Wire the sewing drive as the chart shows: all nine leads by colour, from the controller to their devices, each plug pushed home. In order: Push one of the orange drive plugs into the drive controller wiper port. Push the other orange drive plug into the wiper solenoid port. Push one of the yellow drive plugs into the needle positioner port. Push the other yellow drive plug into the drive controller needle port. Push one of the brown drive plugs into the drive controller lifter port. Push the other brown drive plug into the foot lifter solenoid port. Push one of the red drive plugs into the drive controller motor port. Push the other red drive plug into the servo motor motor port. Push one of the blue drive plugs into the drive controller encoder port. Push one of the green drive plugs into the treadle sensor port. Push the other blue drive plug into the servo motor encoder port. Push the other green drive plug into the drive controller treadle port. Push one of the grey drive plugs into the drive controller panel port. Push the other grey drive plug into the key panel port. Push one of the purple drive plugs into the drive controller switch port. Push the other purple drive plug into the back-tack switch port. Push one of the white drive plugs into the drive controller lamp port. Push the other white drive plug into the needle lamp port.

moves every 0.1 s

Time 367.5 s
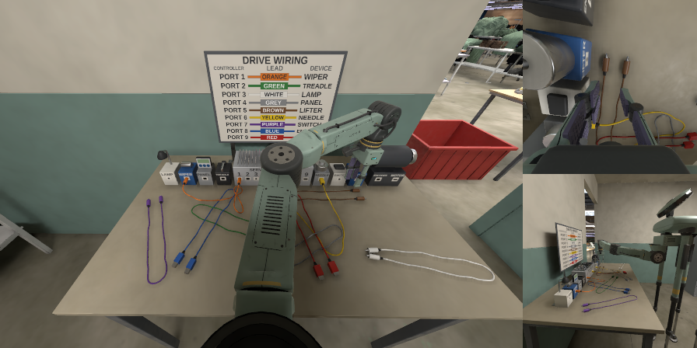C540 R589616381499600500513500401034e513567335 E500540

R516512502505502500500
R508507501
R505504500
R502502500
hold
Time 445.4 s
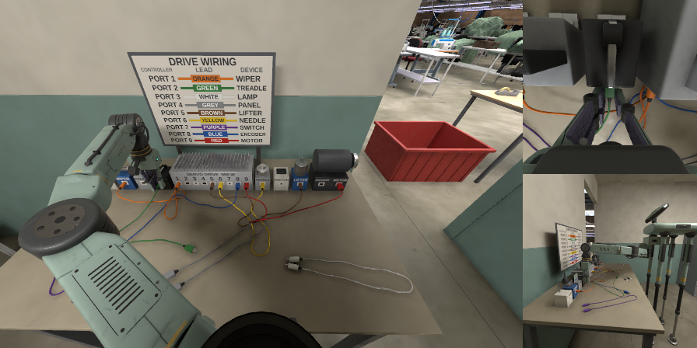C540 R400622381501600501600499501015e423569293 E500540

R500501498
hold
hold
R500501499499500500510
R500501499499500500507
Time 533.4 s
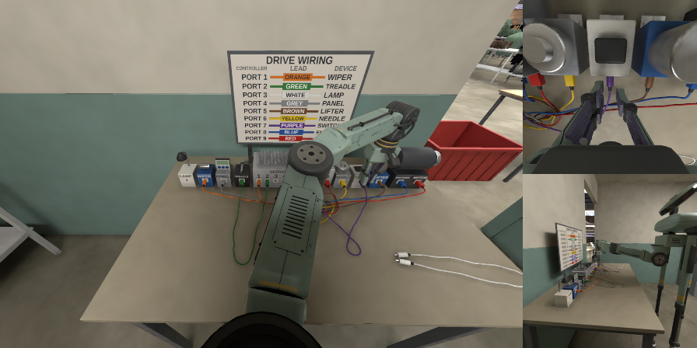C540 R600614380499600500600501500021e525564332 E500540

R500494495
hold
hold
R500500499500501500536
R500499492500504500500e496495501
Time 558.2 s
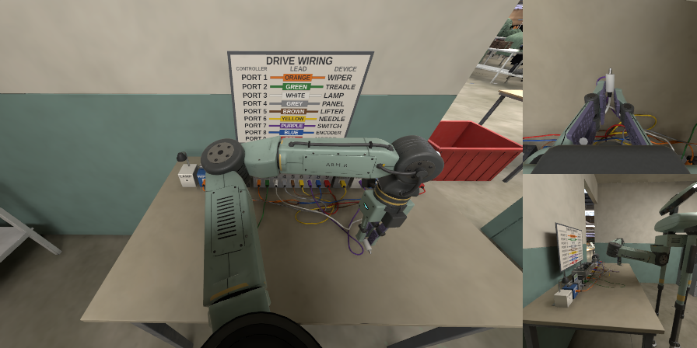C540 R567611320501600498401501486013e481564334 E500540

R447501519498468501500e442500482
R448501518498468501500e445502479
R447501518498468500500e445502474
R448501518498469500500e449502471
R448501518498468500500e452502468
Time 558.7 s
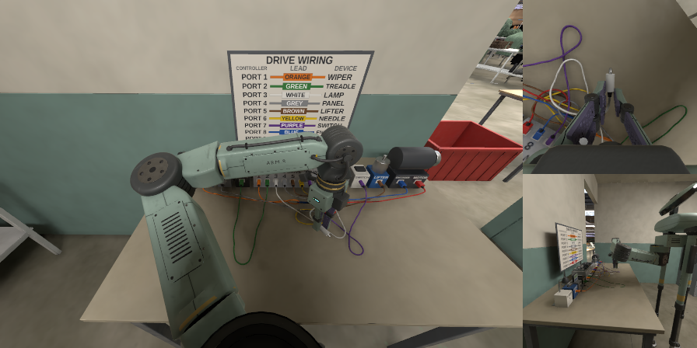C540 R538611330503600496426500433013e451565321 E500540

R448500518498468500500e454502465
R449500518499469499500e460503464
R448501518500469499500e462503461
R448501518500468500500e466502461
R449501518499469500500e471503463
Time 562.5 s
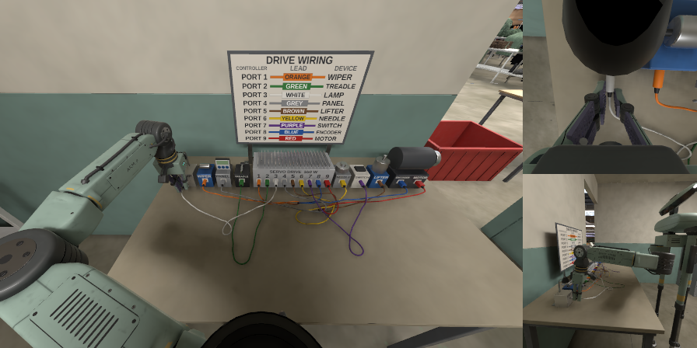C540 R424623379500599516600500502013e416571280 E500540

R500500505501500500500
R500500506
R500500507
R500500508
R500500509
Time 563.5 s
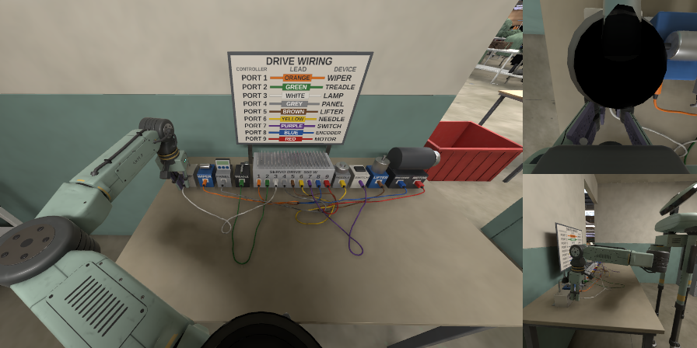C539 R424623383500599513600500502013e418570286 E500540

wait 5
R500500500
hold
hold
hold
hold
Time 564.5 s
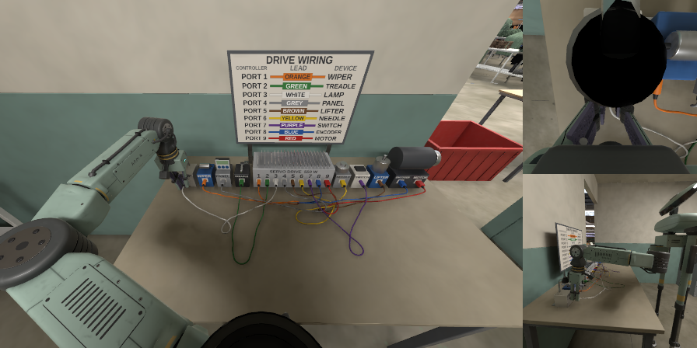C540 R424622382500599514600500502013e418570284 E500540

R500500500500500500510
R500500500500500500507
hold
hold
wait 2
R500499500
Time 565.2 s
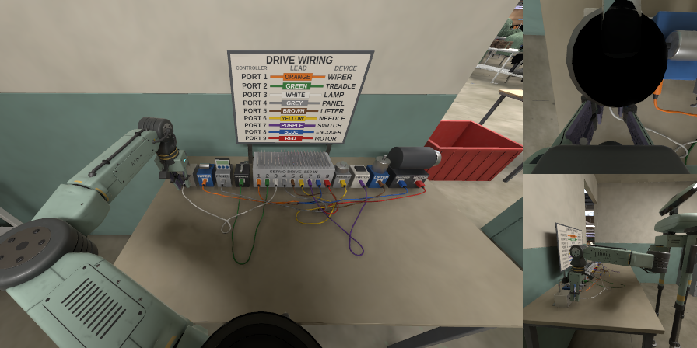C540 R424622382500599514600500502020e418570284 E500540

R500497500
R499491499
R499485498
R500479493
R500476486
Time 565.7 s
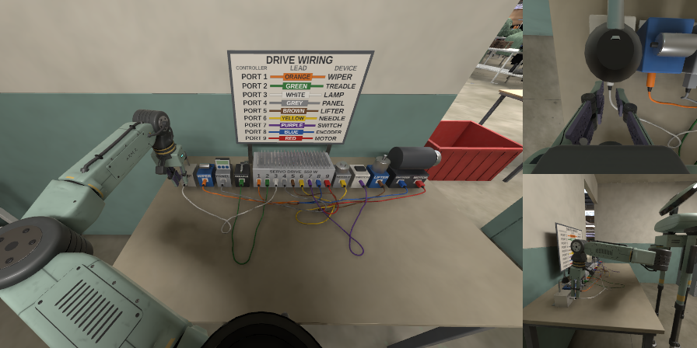C540 R424615380500599514600500502020e418568283 E500540

R499477477e494487479
R499482468e491489469
R500488465e491492469
R500491468
R500494478
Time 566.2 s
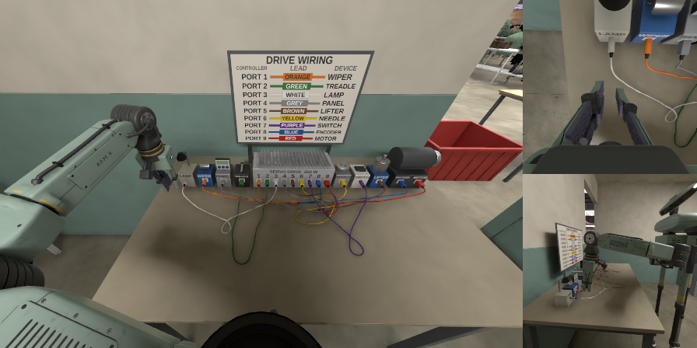C540 R423607364500599514600500502020e414563268 E500540

R500497490
R500500498
hold
hold
hold
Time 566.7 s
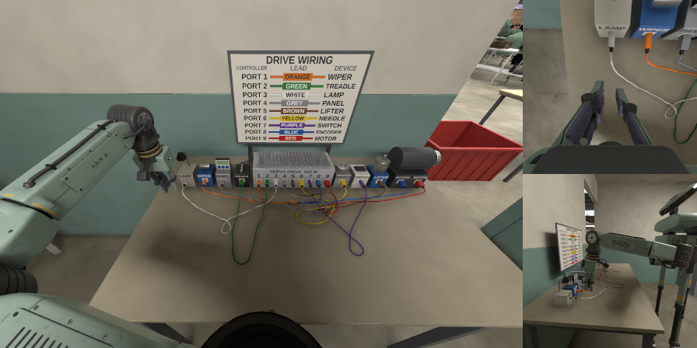C540 R423606363500599514600500502020e413563266 E500540

R499495494496500500540
R498490485492500500500
R494486473491500500500
R490486462492500500500e499488479
R486487453495500500500e497490464
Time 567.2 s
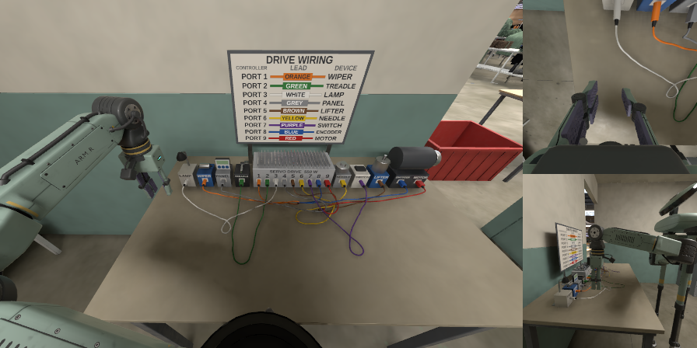C540 R420601350500600501600500502044e414558262 E500540

R484490448497500500500e496495454
R483492445e497499450
R483493445e501498448
R482493447e508487447
R482493448e511487448
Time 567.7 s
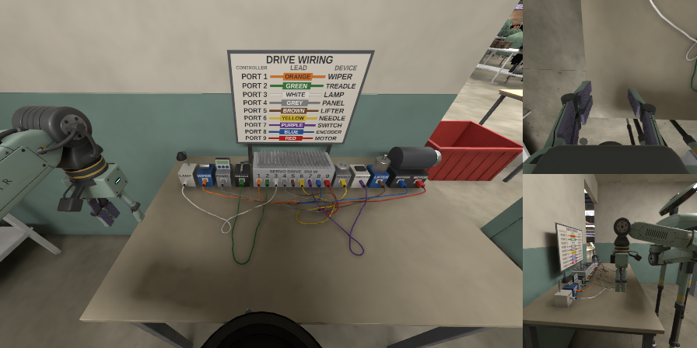C540 R411596321500600500600500502060e414555235 E500540

R484493452e510496455
R487495459e509502464
R491497472e507501476
R494498481
R496498489
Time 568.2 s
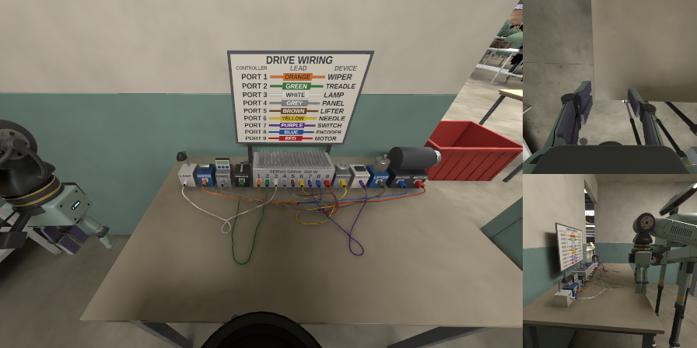C540 R406594304500600500600500502060e418555218 E500540

R497499493
hold
hold
hold
R500500500
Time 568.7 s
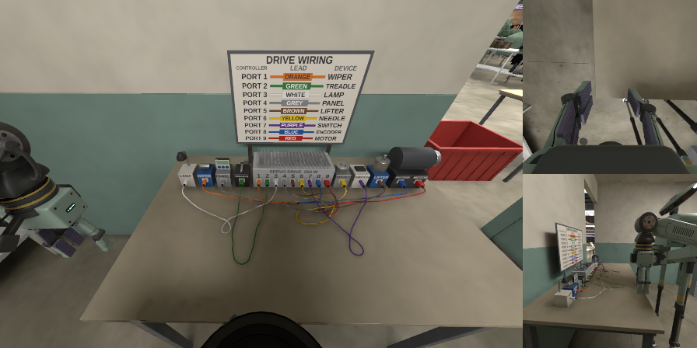C540 R405594303500600500600500502060e419555216 E500540

hold
hold
hold
hold
hold
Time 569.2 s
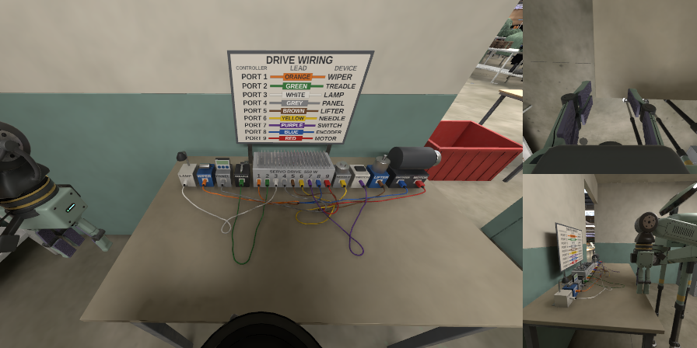C540 R405594303500600500600500502060e419555216 E500540

done
